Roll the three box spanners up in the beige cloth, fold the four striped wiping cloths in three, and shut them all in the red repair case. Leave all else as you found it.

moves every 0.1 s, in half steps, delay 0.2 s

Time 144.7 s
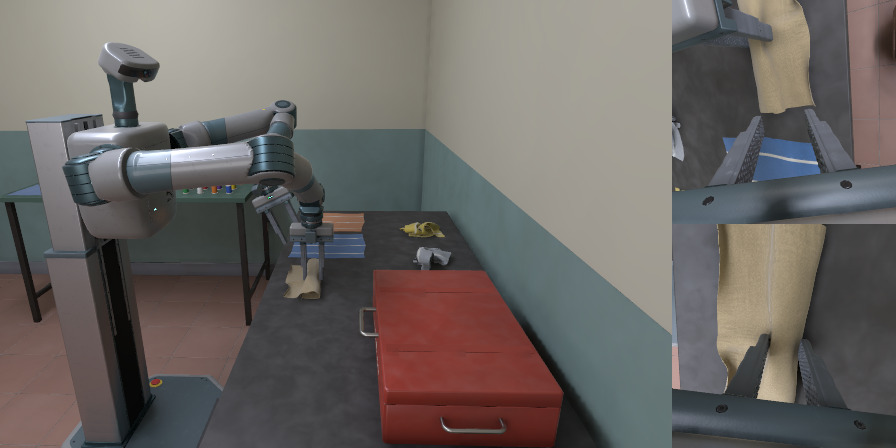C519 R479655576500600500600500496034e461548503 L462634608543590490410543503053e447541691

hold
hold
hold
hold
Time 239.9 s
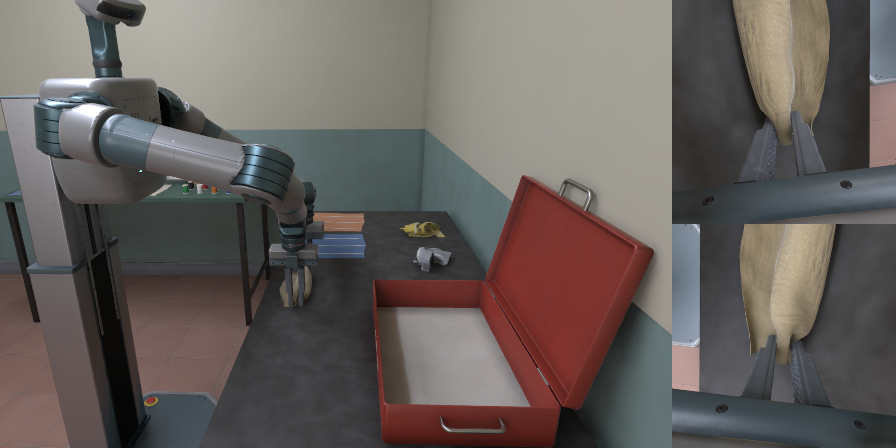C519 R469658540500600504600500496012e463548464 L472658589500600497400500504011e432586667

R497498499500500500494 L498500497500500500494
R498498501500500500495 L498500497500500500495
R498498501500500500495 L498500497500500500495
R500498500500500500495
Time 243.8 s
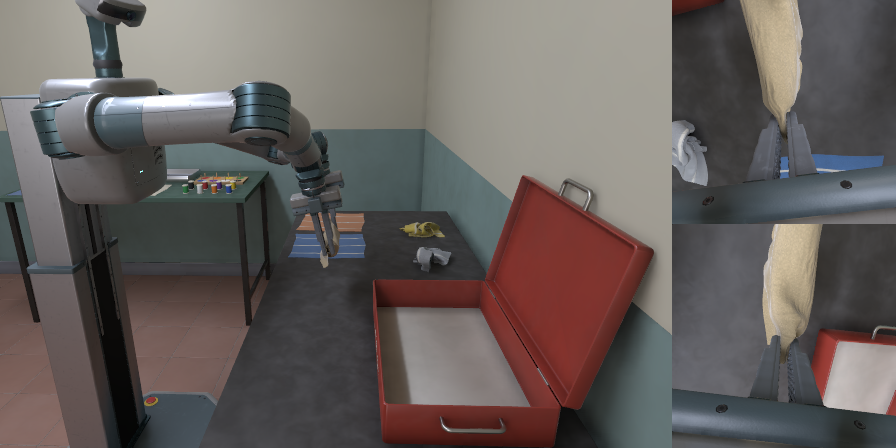C519 R493619539521598503598479497010e464519461 L495619588521598495402521504008e444568666

hold
hold
hold
hold
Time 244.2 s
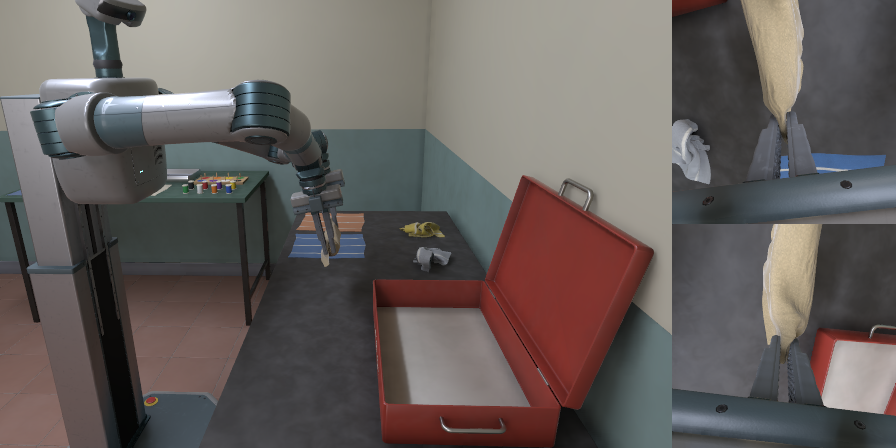C519 R493618539521598503598479497010e464519461 L495619588521598496402521504008e445568666

hold
hold
hold
hold
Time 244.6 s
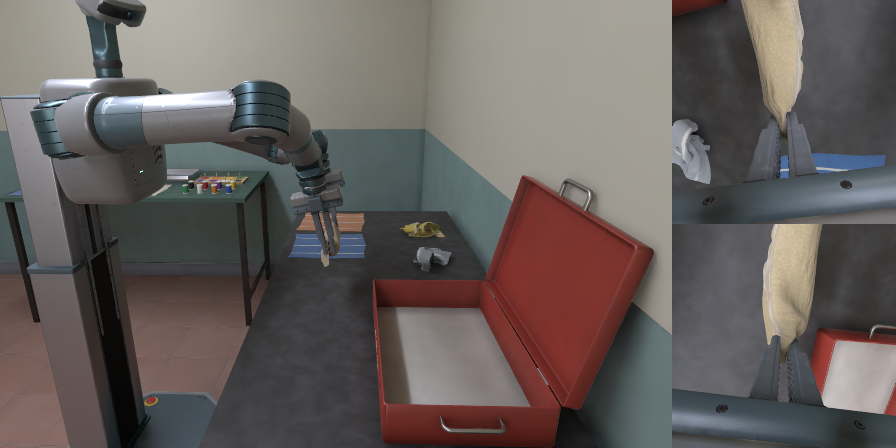C519 R493618539521598503598479497010e464519461 L495619588521598496402521504008e445568666

hold
B500499500
hold
B501498500
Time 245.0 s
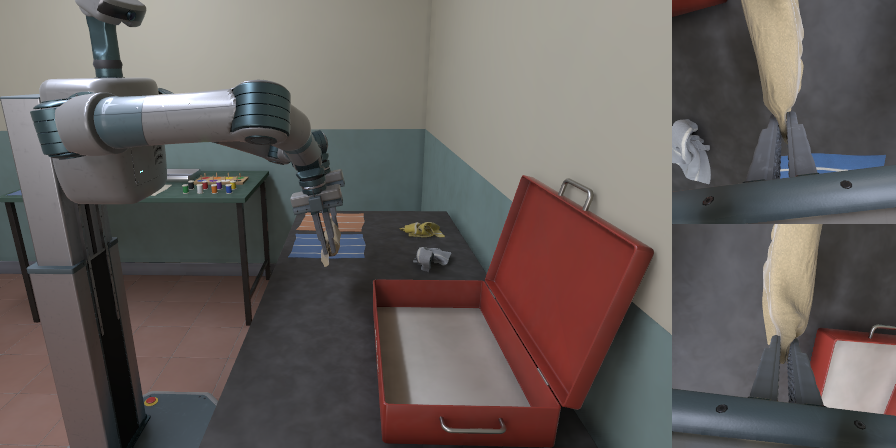C519 R493618539521598503598479497010e464519461 L495619588521598496402521504008e445568666

B501498500
B501497500
hold
B501497500
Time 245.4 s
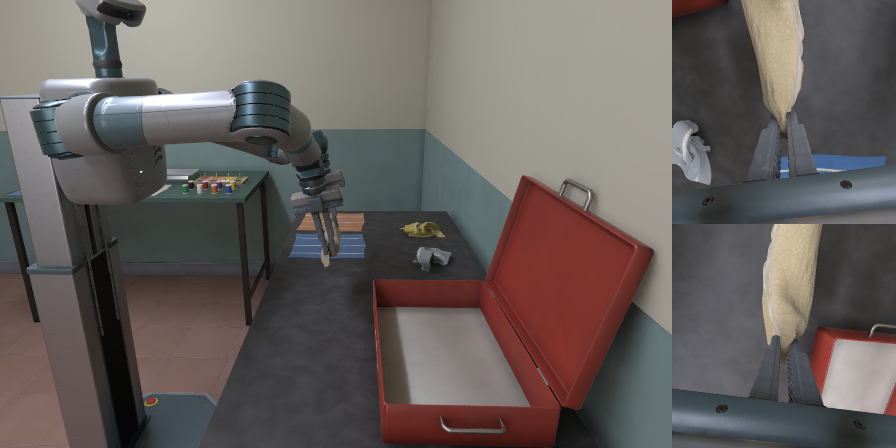C519 R494619538521598503598479497010e464519460 L496619587521598496402521504008e445568665

B502497500
L497496499 B502496500
B502496500
B501496500
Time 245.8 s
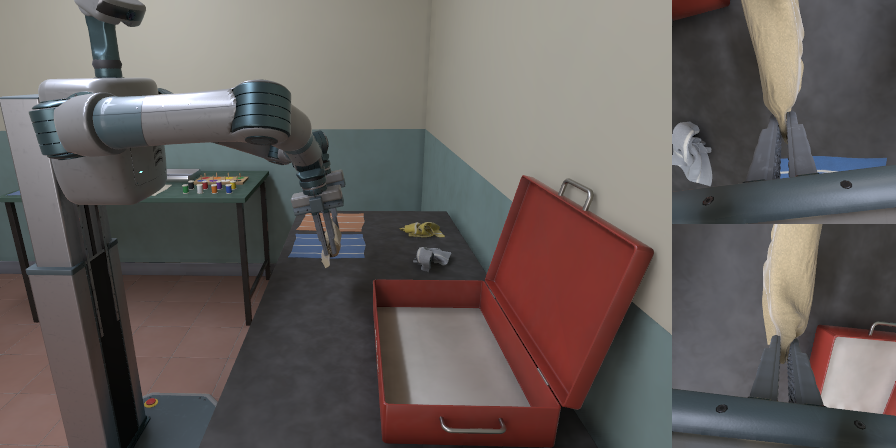C519 R494618537521598503598479497010e465519458 L496619586521598496402521504008e445568664

B501496500
B502496500
B502496500
B502495500
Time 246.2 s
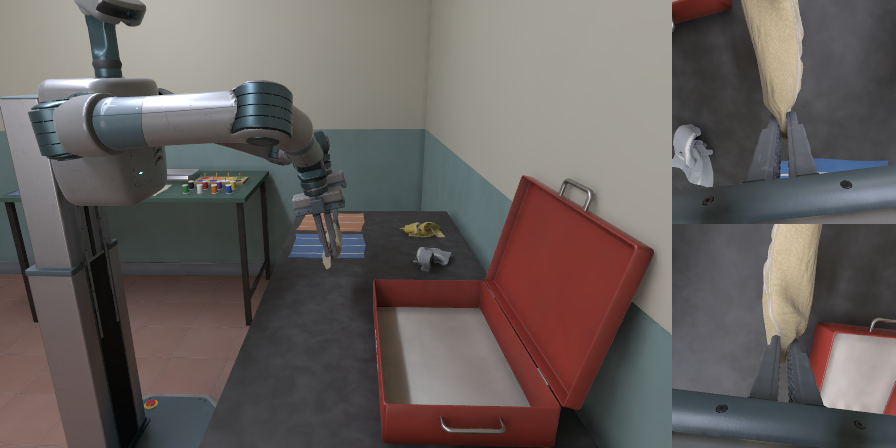C519 R495618535521598503598479497010e465519457 L497618584521598496402521504008e446568662

B502495500
R496496498 B502495500
B502495500
B502495500
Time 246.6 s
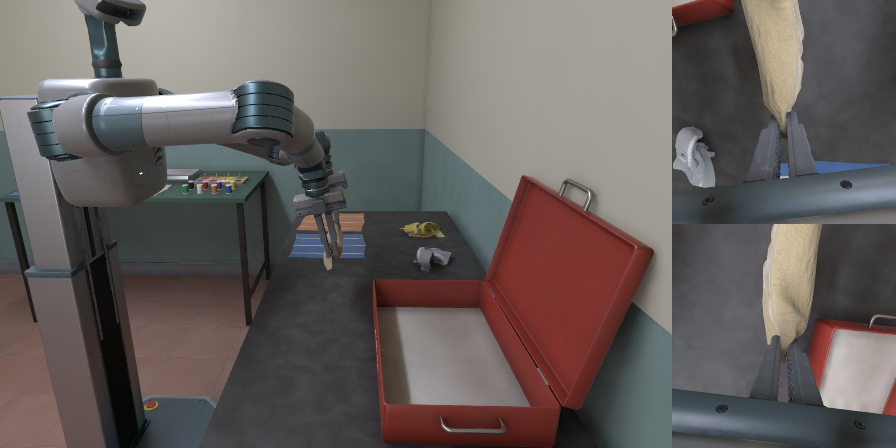C519 R496618533521598503598479497010e466519454 L498619582521598496402521504008e447568660

B502495500
B502495500
B502495500
B502495500
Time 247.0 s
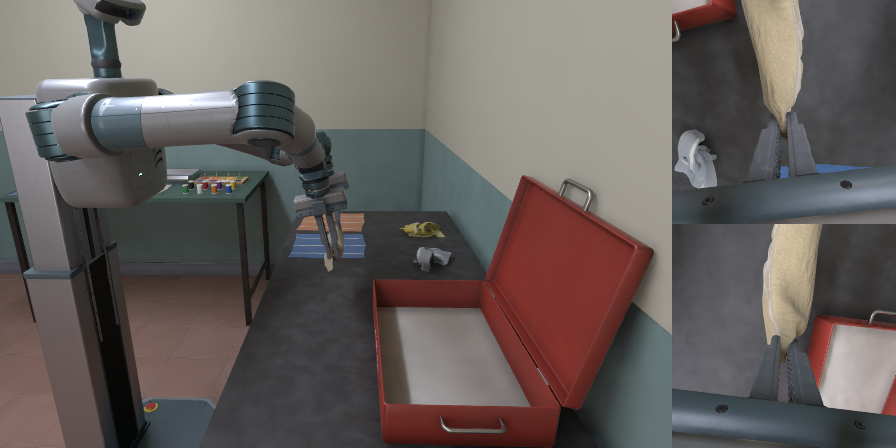C519 R496618531521598503598479497010e467519452 L498619580521598496402521504008e447568658

B502494500
B502495500
B502495500
B502495499
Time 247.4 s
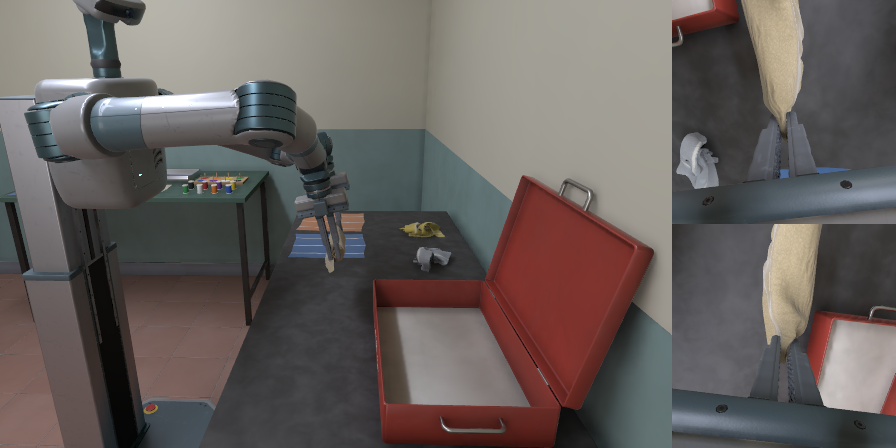C519 R497618529521598503598479497010e467519450 L499619577521598496402521504008e448568655

R497498499 B502495500
B502496500
B502496500
B502496500
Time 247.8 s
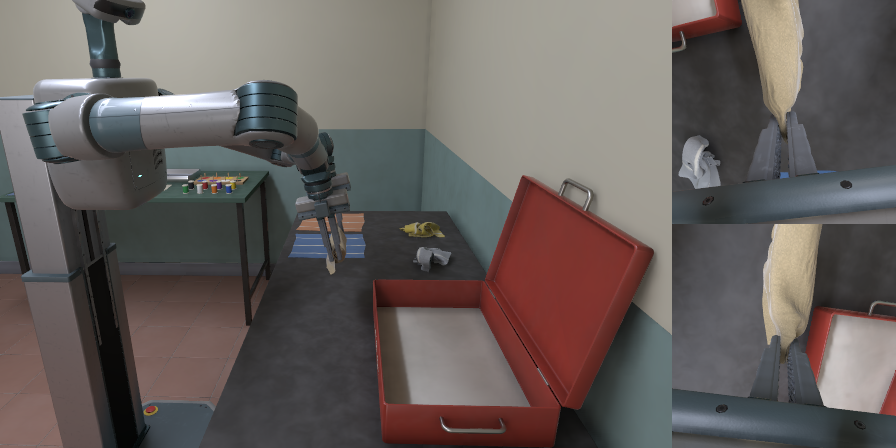C519 R498618526521598503598479497010e468519448 L500619575521598496402521504008e449568653

B502496500
B501496500
B501496500
B501497500
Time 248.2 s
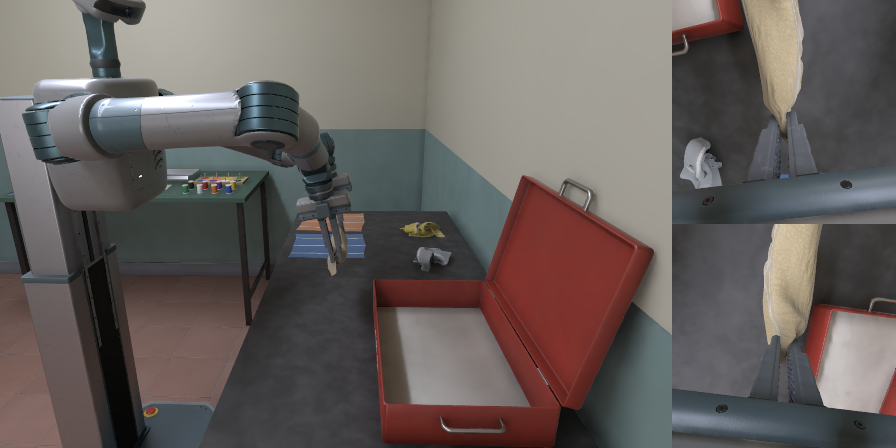C519 R498619525521598503598479496010e469519446 L501619574521598496402521504008e450568652

B501498500
B501498500
B501498500
B501498500
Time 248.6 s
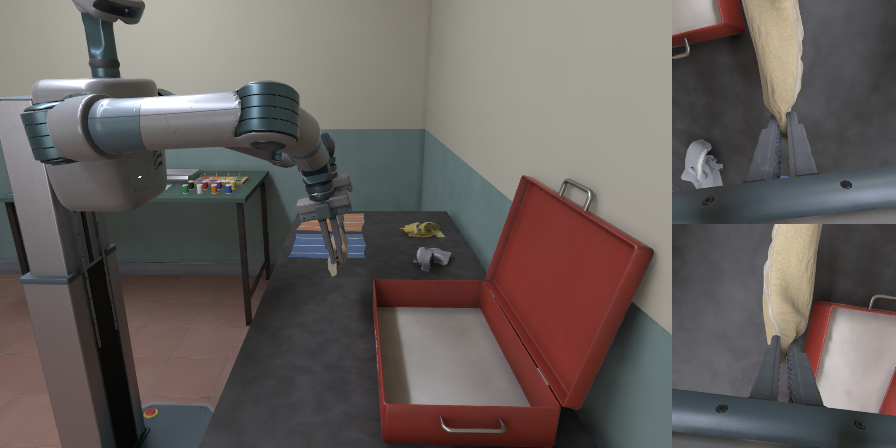C519 R499618524521598503598479496010e469519445 L501619573521598496402521504008e450568650

B501498500
hold
hold
hold
